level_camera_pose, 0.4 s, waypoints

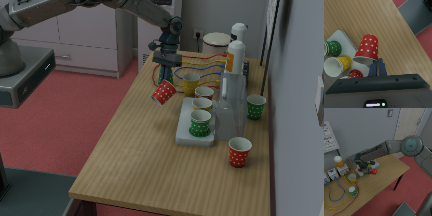R 22 737 1362, -10 96 -26, -75 10 65, 4. Base. Camera 856, 1 53 85, 100 -2 0
R506684591490596474425510565004 B500500500

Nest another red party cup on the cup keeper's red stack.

R518671593522598497439516577000
